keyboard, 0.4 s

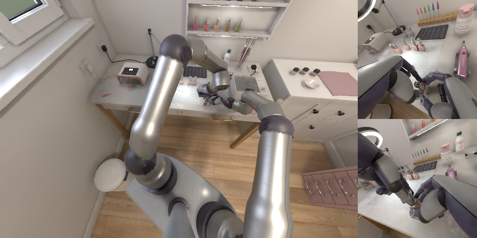R 190 647 532, -84 54 4, 4 0 100, 27, tips 17 30 137, 24 73 138, 6 73 138, -11 28 71. L 182 612 533, 22 98 -1, 63 -15 -76, 0, tips 14 -33 136, 24 -67 138, 5 -32 81, -11 -28 71. Camera 678, 0 86 52, 100 0 0

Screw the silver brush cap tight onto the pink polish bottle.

R> x14 thumb 0 -3 1 index 0 2 1 L> d1 f1 s2 k1 q39 z8 thumb 1 0 0 index 0 -1 -1 middle 0 -3 13 ring 0 -3 13
